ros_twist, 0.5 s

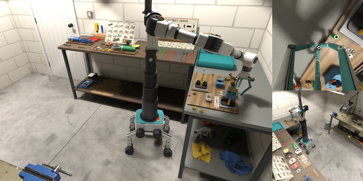R 691 -224 858, 0 0 -100, -96 28 0, 18, tips 0 -17 198, 13 7 198, -13 7 198. Base. Camera 22 -1445 1658, -9 83 -54, 100 9 -2

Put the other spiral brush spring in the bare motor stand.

twist: {linear: {x: 0.001, y: 0.000, z: -0.006}, angular: {x: 0.00, y: 0.00, z: 0.00}}
gripper: {position: 0.023}
thumb: {thumb_x: 0.000, thumb_y: -0.001, thumb_z: 0.003}
index: {index_x: 0.005, index_y: 0.004, index_z: 0.003}
middle: {middle_x: -0.003, middle_y: 0.003, middle_z: 0.001}
cmd_vel: {linear: {x: 0.000, y: 0.000}, angular: {z: 0.000}}
